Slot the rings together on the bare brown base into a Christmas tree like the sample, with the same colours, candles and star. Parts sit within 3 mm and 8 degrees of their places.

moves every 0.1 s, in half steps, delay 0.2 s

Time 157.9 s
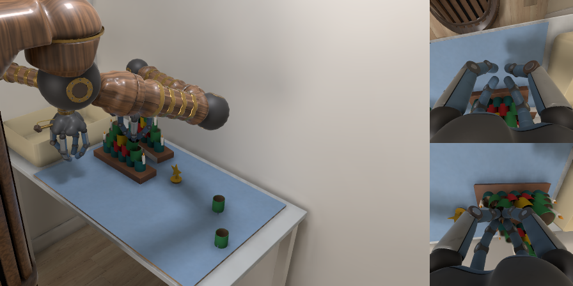C530 R435708611491599509491490599013t500484678i516500679m500516678r484499678e507634523 L378721590500600500400500506026t500523679i523500679m500478678r478500679e278639613

Rt500497500i504500500m500503500r496500500
R500496498t500498501i504500500m500503501
R500484498e502486508
R502468496t500499501
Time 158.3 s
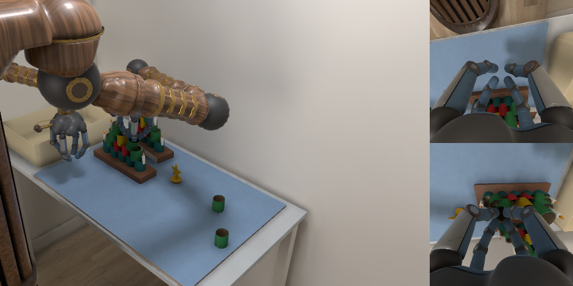C530 R435708611491599510491490599020t500480678i519500678m500519678r480499678e507634523 L378721590500600500400500506026t500523679i523500679m500478678r478500679e278639613

R512448490500494500500
R526438480500488498500m500501500
R548454468500478496500
R564476456500470496500t500497499i502500500m500503500r497501500e544472460
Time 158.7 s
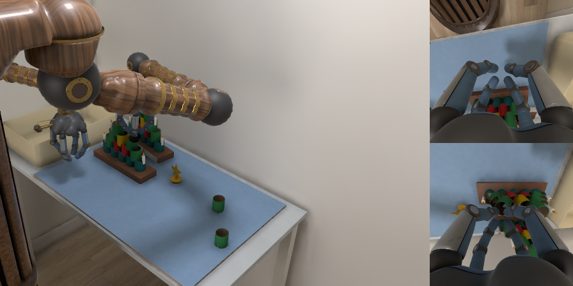C530 R437699610491599510488489599022t500479679i521500679m500520679r479499678e509630523 L378721590500600500400500506026t500523679i523500679m500478678r478500679e278639613

R576496453498466496500t500498499e546478450
R578510451498466494500t500497500i503500500e542486444
R578520449500466494500t500497500i503500500m500503500r497500500e538492440
R578524449498468496500t500497500i504500500m500504500r497500500e536494438
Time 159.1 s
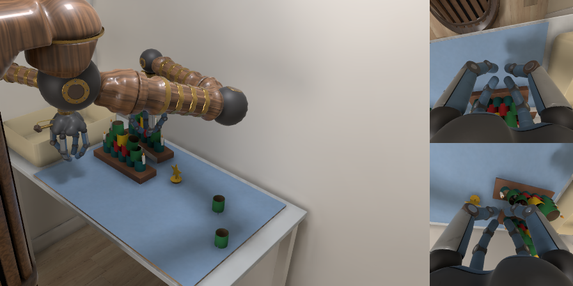C530 R454696600493599508462490592027t500477678i523500679m500523679r477500678e521624511 L378721590500600500400500506026t500523679i523500679m500478678r478500679e278639613

R580528449498468496500t500497500i504500500r496500500e534494438
R580530449498468494500t500497500i504500500m500503500e530494438
R580534449498468496500t500497500i504500500m500503500r496500500e528494436
R580534451498468496500t500497500m500504500e524494440
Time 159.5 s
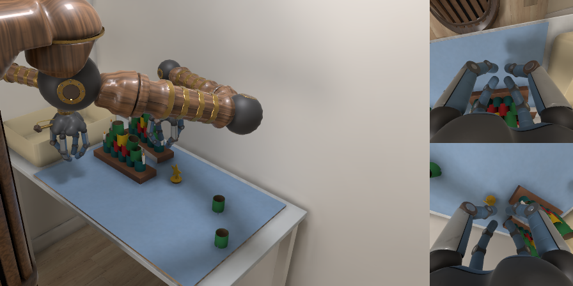C530 R469702590495600506443492582034t500473678i527500678m500527679r473500678e527623500 L378721590500600500400500506026t500523679i523500679m500478678r478500679e278639613

R580536451498470496500t500496501i503500501m500504501r496500501e522494440
R578538449498470496500i503500501m500504501r496500501e518492444
R578540449498468496500t500497500i504500500m500504500r496500500e516492446
R578540451500468496500m500502500e514494448
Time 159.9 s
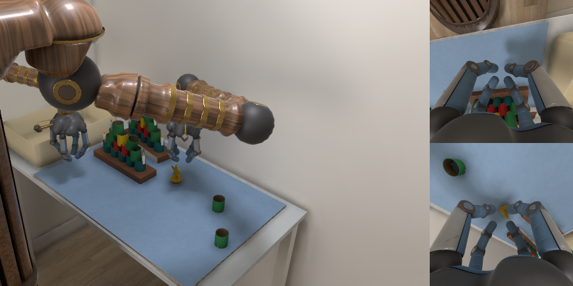C530 R489711578496600503423495563043t500468679i531500679m500531679r469500679e534621482 L378721590500600500400500506026t500523679i523500679m500478678r478500679e278638613

R578540453500468496500t500496500i504500500m500504500r497500500e510498452
R576540453498468496500t500497500m500503500e508496458
R572542453498468496500t500496500i504500500m500504500r496500500e506494466
R566542456498470496500
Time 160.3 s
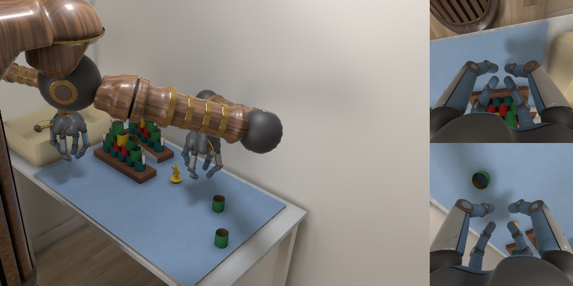C530 R507720568498600502409497542051t500465679i535500679m500535679r465500679e537620470 L378721590500600500400500506026t500523679i523500679m500478678r478500679e278639613

R554540464498474496500
R542534472498480498500
R524526482500488498500
R510520490
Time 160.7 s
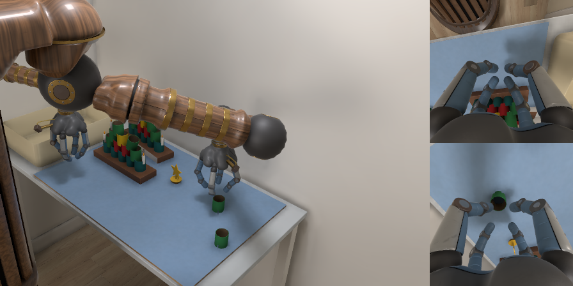C530 R519729560499600500403499523056t500462679i538500679m500538679r462500679e537620464 L378721590500600500400500506026t500523679i523500679m500478678r478500679e278639613

hold
R500502498500500500500
hold
hold
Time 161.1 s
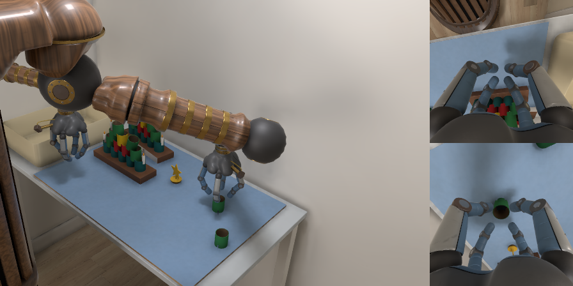C530 R521732559500600500402500520056t500462679i538500679m500538679r462500679e537622463 L378721590500600500400500506026t500523679i523500679m500478678r478500679e278639613

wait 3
R498498500
hold
R498498500
hold
hold
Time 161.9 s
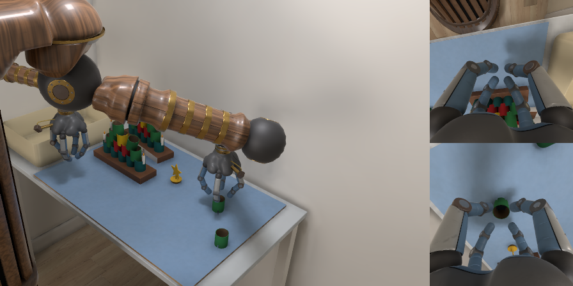C530 R521732559500600500402500520056t500462679i538500679m500538679r462500679e537622464 L378721590499600500400500506026t500523679i523500679m500478678r478500679e278639613

Li501500500m500499501r498500501
Lt500512504i517500506m500487505r483500506
Lt500539508i553500509m500469508r440500508
Lt500565504i591500496m500433504r409500496
Lt500565497i593500479m500432498r408500479
Lt500543493i561500477m500454495
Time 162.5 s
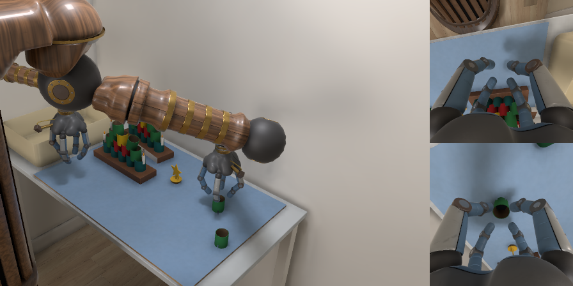C530 R521732559500600500402500520056t500462679i538500679m500538679r462500679e537622464 L378721590500600500400500506056t500540684i544500686m500464684r455500686e278639613

Lt500521494i528500484m500476494r473500485
Li515500489m500487495r485500489
Li512500490r489500491
Lt500503499r495500495
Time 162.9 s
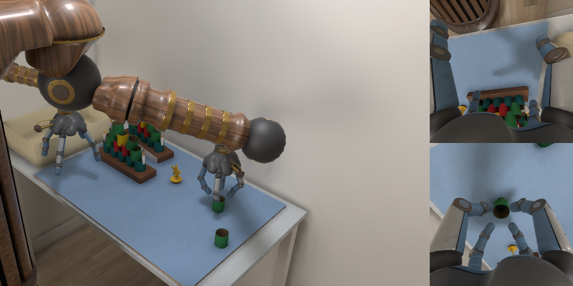C530 R521732559500600500402500520056t500462679i538500679m500538679r462500679e537622464 L378721590499600500400500506191t500607680i636500666m500396682r363500665e278639613

R498494500 Lt500498499m500501499r495500496
R492484502500504500500 Lr495500496
R478474510500510502500 Lt500495500m500503500
R458470522502520504500e498500522 Lt500498501i499500501m500503501r497500497
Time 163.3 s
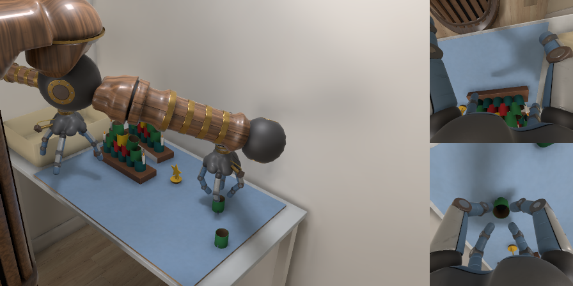C530 R520731559500600500402500521056t500462679i538500679m500538679r462500679e537621464 L378721590499600500400500506195t500608679i646500657m500392679r358500661e278639613

R440468534504528506500e496506526 Lt500495501i495500505m500508502r503500502
R430468542504532508500e492514530 Lt500498500i500500501m500503500r500500499
R426470541504534508500e490520532 Lt500498499i501500499m500502499r499500499
R424470543504534508500e488520536 Lt500498499m500501499
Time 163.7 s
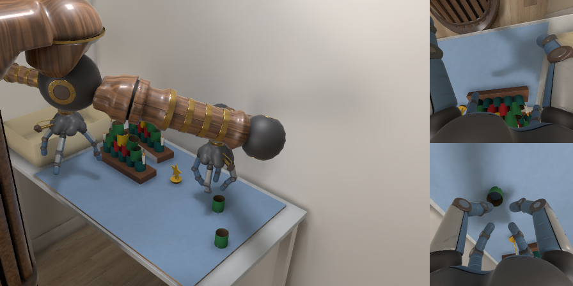C530 R510725565497600503407496537056t500462679i538500679m500538679r462500679e536622468 L378721590499600500400499506185t500603680i644500659m500398680r356500659e278639613

R422470545504532510500e486524538 Lt500497499m500503499
R420470545504532510500e484524542 Lt500497500m500504500
R420472545504532510500e482524544 Lt500496500m500504500
R420472545504532510500e480524546 Lm500505500
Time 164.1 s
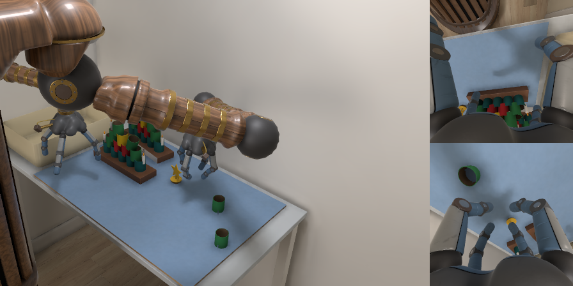C530 R495719574492599506418490557056t500462679i538500679m500538679r462500679e534625474 L378721590499600500400500506180t500600679i643500660m500400679r354500657e278638613

R420472545502532512500e478524548 Lt500493500
R418474545502532512500e476524550 Lt500492500m500504500
R420476545502532512500e474522550 Lt500495500m500505500
R420476545502530512500 Lt500495500m500505500
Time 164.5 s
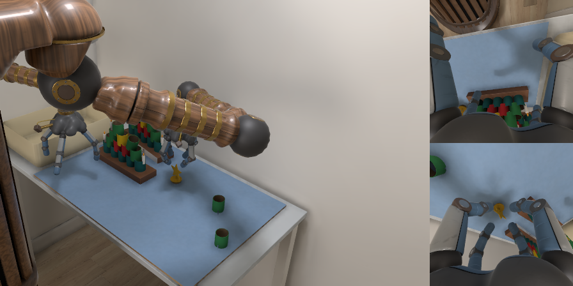C530 R475712587486598511439482577056t500462679i538500679m500538679r462500679e529631487 L378721590499600500400499506167t500593679i643500661m500406679r354500658e278639613

R422476545502532512500 Lm500505500
R422478543500532512500 Lt500494500m500505500
R424478543500532514500e468520548 Lt500496500m500505500
R426480541500532514500e468520544 Lm500505500
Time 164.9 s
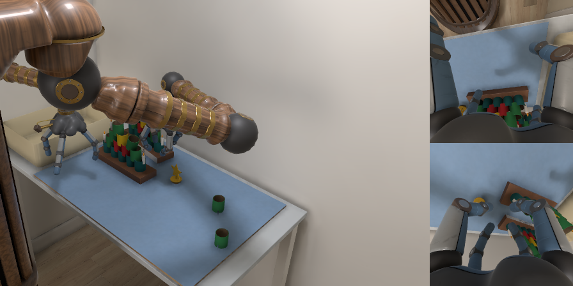C530 R457707598481597515462478590056t500462679i538500679m500538679r462500679e522637498 L378721590499600500400500506155t500586679i643500661m500412679r354500658e278638613

R434486538500530514500e468522538 Lt500496500m500505500
R446492530500524512500 Lt500493500m500505500
R460498520502518508500 Lt500495500m500505500
R476506510502510504500 Lt500494500m500505500
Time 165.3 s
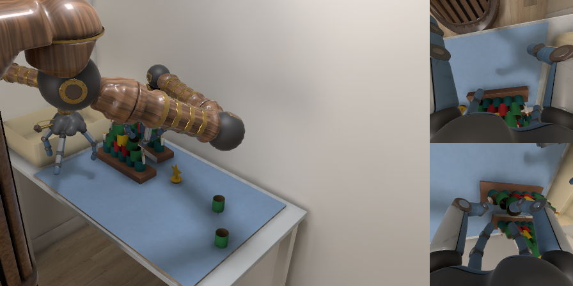C530 R441704607475595519486477596056t500462679i538500679m500538679r462500679e515641507 L378721590500600500400500506143t500581679i643500661m500418679r354500658e278639613

R488508504502504502500 Lt500501500m500505500
Lt500501500m500504500
Lt500499500m500503500
Lt500497500
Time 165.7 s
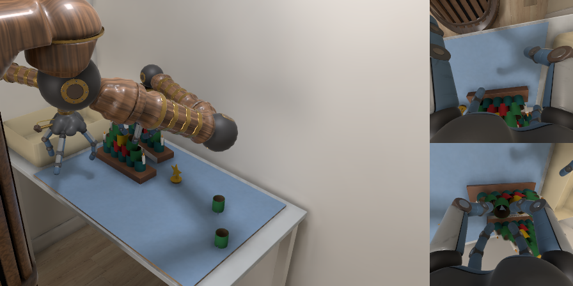C530 R436705610474594521493476597056t500462679i538500679m500538679r462500679e513643508 L378721590500600500400500506133t500577679i643500661m500424679r354500658e278639613

Li502500498m500506500r502500502
Li503500497m500501500r499500500
Lm500501500
Lt500495500i503500497m500505500r502500502
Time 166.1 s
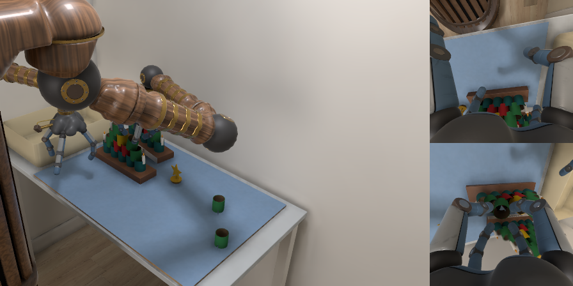C530 R437705610474594521493476597056t500462679i538500679m500538679r462500679e513643508 L378721590500600500400500506127t500575679i642500661m500428679r355500658e278639613

Lt500496500i504500496m500501500r501500500
Li504500496m500505500
Lt500499500i505500495m500501500r498500498
Lt500498500m500502500
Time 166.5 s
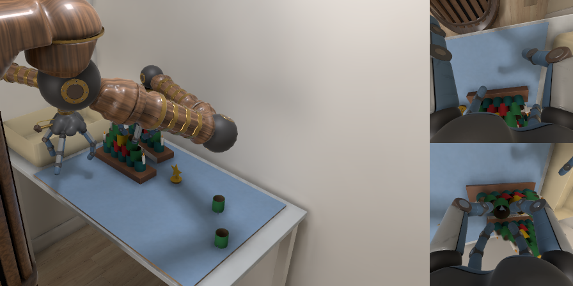C530 R437705610474594522493476597056t500462679i538500679m500538679r462500679e513643508 L378721590500600500400500506120t500571679i641500662m500431679r358500661e278639613

Lt500494499i502500498m500507499r498500498
Lt500497500i505500495m500503500r496500496
Lt500498500m500503500r496500496
Lt500498501m500499501r497500497
Lt500498500
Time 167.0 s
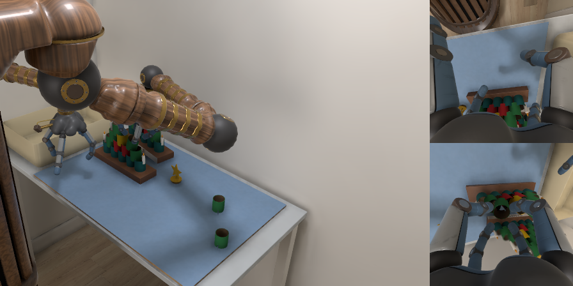C530 R437705610474594522493476597056t500462679i538500679m500538679r462500679e513643508 L378721590500600500400500506110t500566679i640500663m500436679r359500662e278639613

Lt500499500
Lr494500494
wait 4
R502500496
hold
hold
hold
R496510500 Lt500499500m500501500
R492520504498500500500 Lt500496500i504500496m500506499r496500496
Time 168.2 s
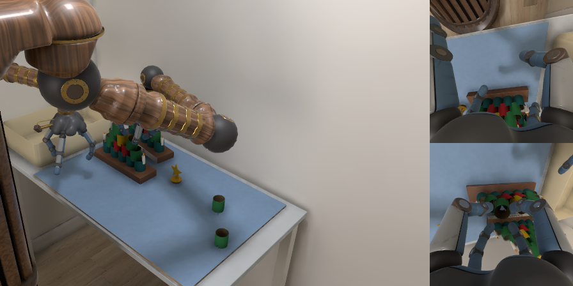C530 R437705610474594522493476597056t500462679i538500679m500538679r462500679e513643507 L378721590500600500400500506110t500565679i640500663m500435679r360500663e278639613

R492524504 Lt500498500i506500495m500503500r494500495
R492524502t500503500i497500500m500497500r502500500 Lt500495500m500505500
R494522502t500505500i495500500m500495500r504500500 Lt500495500m500505500
R494518500t500505500i495500500m500495500r504500500 Lt500495500m500505500r497500497
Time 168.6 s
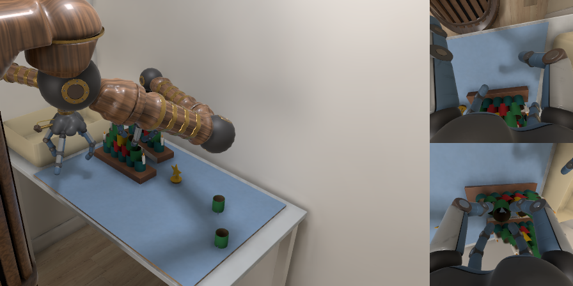C530 R435710611474594520493477597056t500462679i538500679m500538679r462500679e510646509 L378721590500600500400500506104t500562679i642500661m500439679r358500662e278639613

R496512500t500504500i495500500m500495500r505500500e496502504 Lt500495500m500505500
R500506500t500501499i498500499m500498499r501500499e500496504 Lt500499500m500502500
Rt500504498i494500497m500493497r506500497 Lt500496499i498500501m500507499r500501500
Rt500505498i493500497m500492497r507500497 Lt500498500i500500499m500502500r497500497
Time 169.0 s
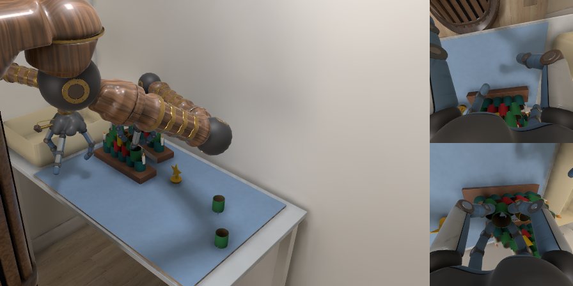C530 R434714612474594520493477597045t500468679i533500679m500533679r466500679e509647509 L378721590500600500400500506093t500556679i646500658m500444679r356500659e278639613

Lt500497499i499500500m500504499r498500498
Rm500494498r505500499 Lt500499500i502500498m500501500r497500497
hold
Lt500497500i499500501m500505499r498500498
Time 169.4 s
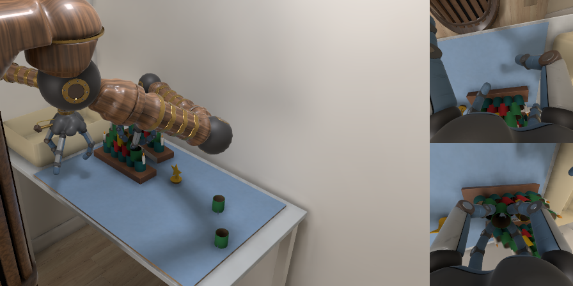C530 R434714612474594521493477597041t500469678i531500678m500530678r469500677e509646510 L378721590500600500400500506085t500553678i644500658m500448678r358500661e278639613

Lt500497501i501500500m500502501r496500496
Lt500498500i499500501m500503500r497500497
Li501500500m500500501r495500495
Lt500499500m500501500
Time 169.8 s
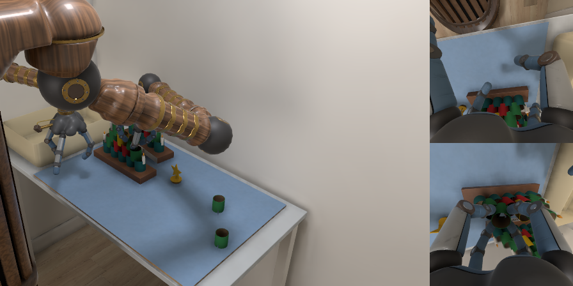C530 R434714612474594521493477597041t500470678i530500678m500530678r469500678e509646510 L378721590500600500400500506079t500550679i646500658m500451679r359500662e278639613

Lt500496499i497500502m500506498r497500497
Lt500501500i501500500m500501500r495500495
Lt500498499i499500501m500504499r496500496
Lt500499501i502500498m500499501r494500494
Lt500499500i501500500m500502500r494500495
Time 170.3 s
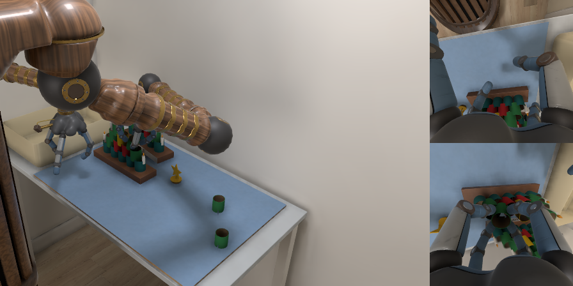C530 R434714612474594521493477597041t500470678i530500678m500530678r469500678e509646510 L378721590500600500400500506073t500548678i645500658m500455678r360500663e278639613

Lt500496499i494500505m500506498r498500498
R498498498 Lt500498500i501500499m500501500r495500495
R496494500496500494500 Lt500500501i501500499m500500501r497500497
R494490502490500486500 Lt500498500i498500502m500503500r502500502
R490486506486500482500 Lt500497501i502500499m500502501r498500499
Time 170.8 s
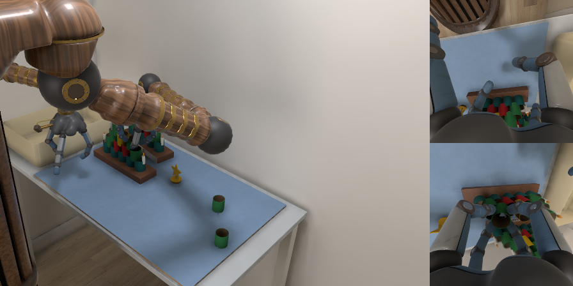C530 R434714612474594520493477597041t500470678i530500678m500530678r469500678e509645511 L378721590500600500400500506068t500545678i643500660m500458678r357500660e278639613

R488484508482500478500 Lt500496501m500504501
R488484506480500476500 Lt500496501m500503501
R488482506482500478500 Lt500494500m500505500
R492476504488500484500 Lt500494500m500505500
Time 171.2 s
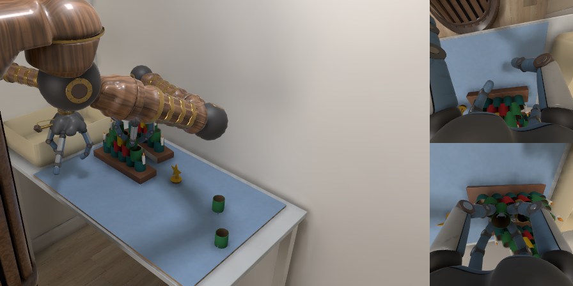C530 R433711613488599509491490599041t500470678i530500678m500530678r469500678e503637526 L378721590499600500400499506062t500542679i645500658m500460679r355500659e278639613

R494472500492500488500 Lt500496498i499500501m500505498r499500499
R498476498e490476522 Lt500497500i500500499m500502500r498500498
R500480498 Lt500498500m500501500r498500498
R500488498500500500500 Lt500496499i497500502m500505499r500500499
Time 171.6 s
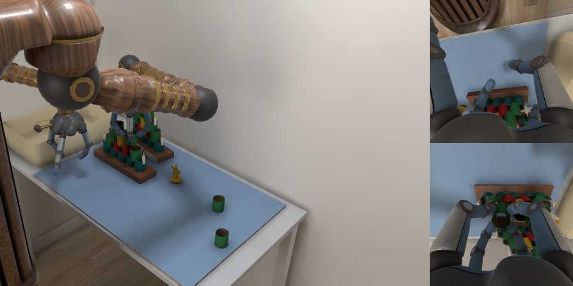C530 R431707614500600500490500600041t500470678i530500678m500530678r469500678e498631534 L378721590500600500400500506050t500535678i645500658m500466678r356500660e278639613

Lt500499500i501500499m500500501r498500498
Lt500497499i500500501m500504499r498500498
Lt500499501i502500499m500501501r495500496
R500498496 Lt500500501m500501499
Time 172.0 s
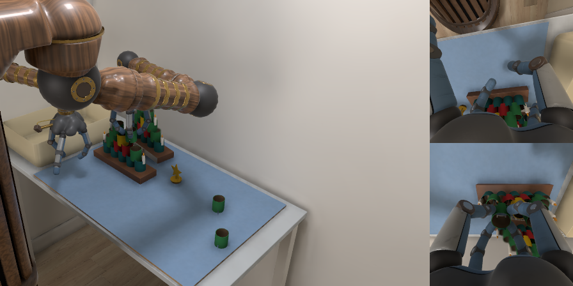C530 R431705614500600500490500600041t500470678i530500678m500530678r469500678e498630534 L378721590500600500400500506045t500532678i644500658m500468679r359500662e278639613

Lt500497499i498500502m500505498r498500498
Lt500499500i500500499m500501500r498500498
Ri496500499r506500498 Lt500497499i499500500m500504499r501500501
Lt500496498i496500503m500505498r507500505
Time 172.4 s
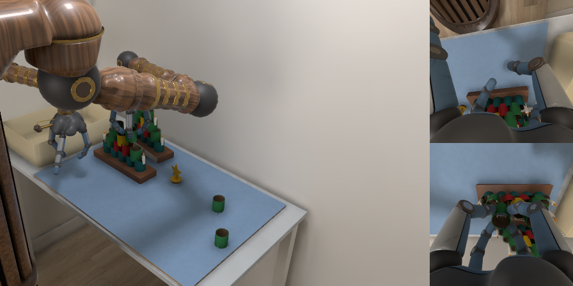C530 R431705614500600500490500600041t500470678i530500678m500530678r469500678e498630534 L378721590500600500400500506039t500530678i645500659m500471677r356500659e278639613

Lt500501500i504500496m500499501r499500499
Lt500499500i505500496m500501500r500500499
Lt500498499i502500498m500503499r506500505
Lt500500501i506500494m500498501r497500498
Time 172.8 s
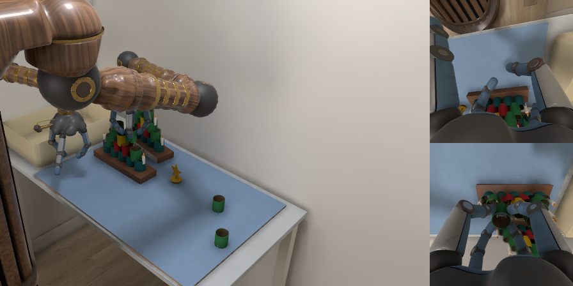C530 R431705614500600500490500600041t500469678i531500678m500530678r470500678e498630534 L378721590500600500400500506036t500529678i639500664m500473677r357500660e278639613

Lt500501501i504500496m500500501r497500497
Lt500498500i498500502m500503499r502500501
Lt500498501i502500498m500501501r498500498
Lt500498500i501500500m500502500r495500496
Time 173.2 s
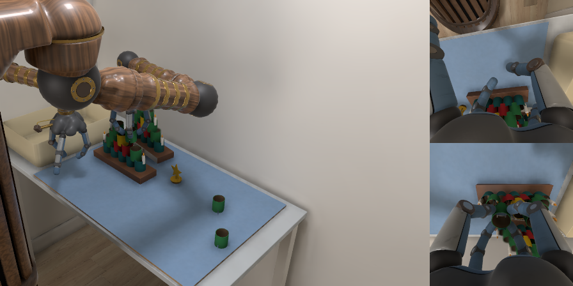C530 R431705614500600500490500600041t500469678i531500678m500530678r470500678e498630534 L378721590500600500400500506035t500528678i644500659m500473678r357500661e278639613

Lt500500501i503500497m500499502r492500493
Lt500498499i501500499m500502499r496500496
Lt500500501i502500499m500499500r498500498
Lm500499500
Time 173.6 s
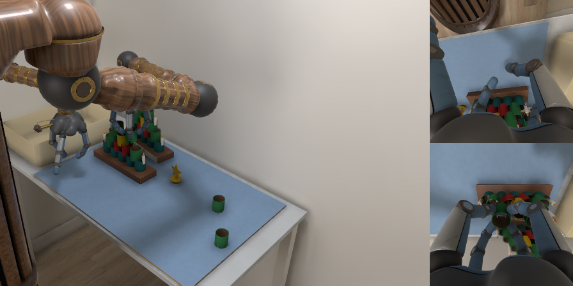C530 R431705614500600500490500600041t500469678i531500678m500530678r470500678e498630534 L378721590500600500400500506031t500526679i644500659m500475678r356500660e278639613

Lt500501500r499500499
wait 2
R504490492 Lt500497500m500501500
R510482482 Lt500498499i499500501m500502499r500500501
R522486458 Lt500496498i494500505m500506497r506500505
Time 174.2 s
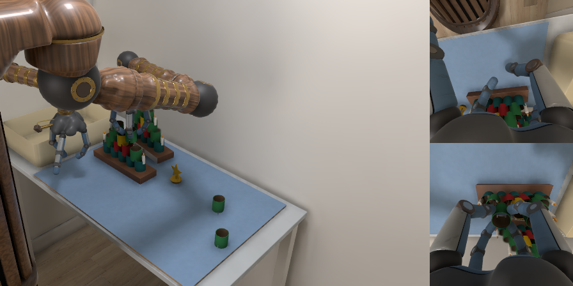C530 R431705614500600500490500600041t500469678i531500678m500530678r470500678e499630534 L378721590500600500400500506032t500526679i646500657m500474678r354500658e278639613

R538498436e544508452 Lt500496501i499500500m500503501r501500500
R549510420498500500500e552512438 Lt500498502i502500499m500502502r499500499
R553520412e553518428 Lt500497501m500501502
R553528410e551520422 Lt500495500m500505500
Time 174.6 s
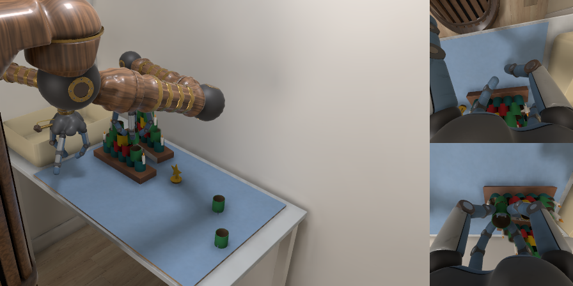C530 R436703606500600500490500600041t500469678i531500678m500530678r470500678e505630527 L378721590500600499400500506024t500522678i642500660m500478677r360500663e278639613

R553534412e545520420 Lt500499499m500501499r496500496
R551542416e539522420 Lt500496498i497500503m500506497r498500498
R547552420e531524422 Lt500499500i500500501m500502500r497500497
R543564428e523526428 Lt500498500i499500501m500502500r497500497
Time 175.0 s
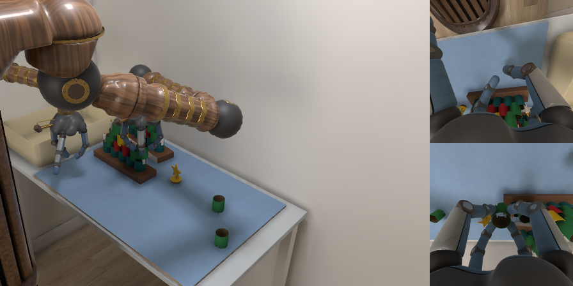C530 R449710585500600500490500600041t500469678i531500678m500530678r470500678e519636505 L378721590500600500400500506017t500518678i646500657m500481678r357500661e278639613

R536574438e510528440 Lt500497498i496500503m500505497r500499500
R524580458498500500500e498530460 Lt500496498i493500506m500506497r504500503
R512576476 Li494500505r505500504
R506562488 Li496500503r505500504
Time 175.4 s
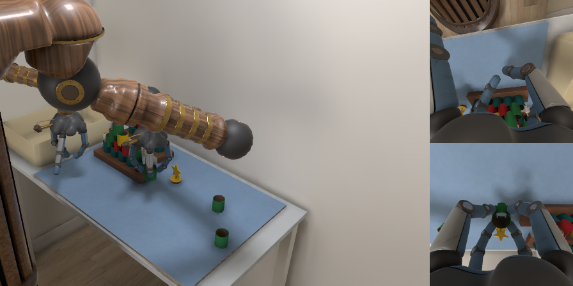C530 R457723572500600499490501600041t500469678i531500678m500530678r470500678e522640492 L378721590500600500400500506011t500515678i642500661m500484677r359500662e278639613

R502546496 Lt500499500i497500502r502500502
R500530498 Lt500504503i511500491m500495504r488500490
R498520498t500503499m500496498r504500498 Lt500502501i511500491m500497502r488500490
R500514498t500501500i499500500m500499500r501500500 Lt500503502m500496503r490500491
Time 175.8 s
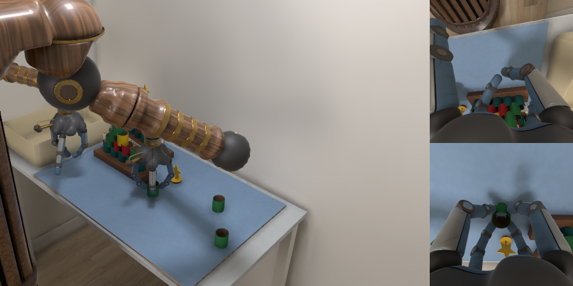C530 R459737569500600498490502600041t500469678i531500678m500530678r470500678e520646488 L378721590500600500400500506004t500512676i634500668m500489675r367500668e278639613

R500510498t500499500i501500500m500501500r499500500 Li504500497m500498501
R500504498t500499500i501500500m500501500r499500500
R500502496t500498500i502500500m500502500r498500500
Rt500498500i503500500m500502500r498500500
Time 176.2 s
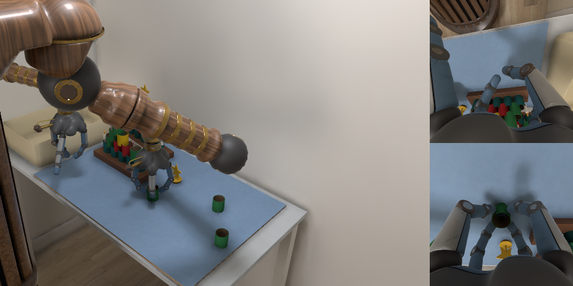C530 R458741569500600498490502600043t500469678i531500679m500531679r469500678e519648488 L378721590500600500400500506012t500516679i644500660m500484679r355500658e278639613

R500496498t500497500i503500500m500503500r497500500
R500486498t500497500i503500500m500504500r497500500
R500472498r497500500e508482510
R498446502t500498500i502500500
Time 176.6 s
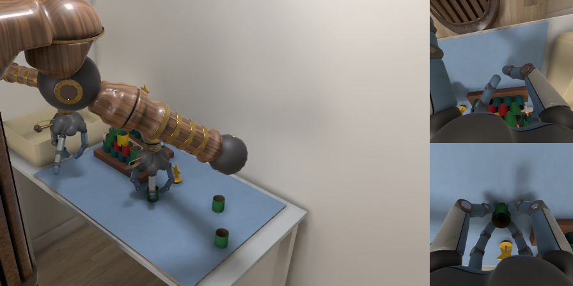C530 R458741569500600499490501600049t500465678i535500679m500534679r466500678e519648488 L378721590500600500400500506013t500516679i646500657m500484679r354500657e278639613

R494424510
R484416528
R476420546t500499500i501500500m500501500r499500500
R464434562e479474576
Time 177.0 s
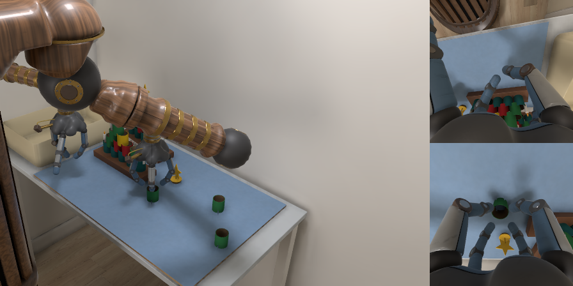C530 R457728571500600499490501600054t500463679i537500679m500536679r464500678e521642492 L378721590500600500400500506013t500516679i646500657m500484679r354500657e278639613

R457450574e469476586
R453462582e459480588
R453472584502500500500e453486584
R455480582e451488576
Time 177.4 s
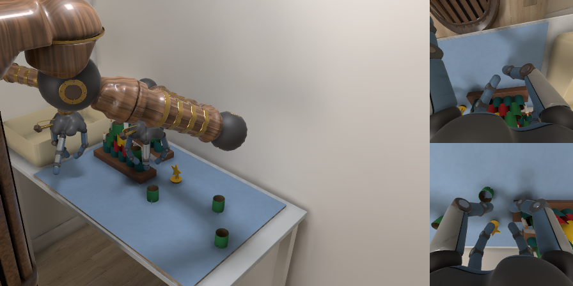C530 R449715586500600498490502600055t500462678i537500679m500537679r463500678e515637510 L378721590499600500400499506013t500516679i646500657m500484679r354500657e278639613

R455490578e450490570
R464500566504500500500e454492558
R472508550
R486512528
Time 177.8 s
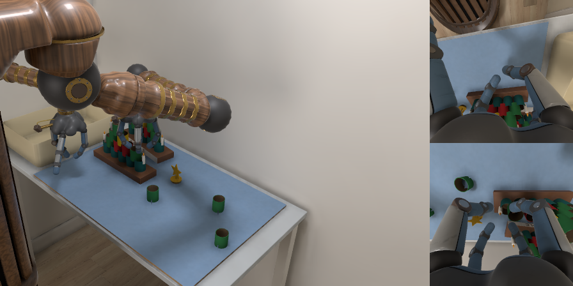C530 R440712602500600498490502600056t500462678i537500679m500537679r463500678e507635523 L378721590499600500400499506013t500516679i646500657m500484679r354500657e278639613

R496516508
R500510500
hold
hold
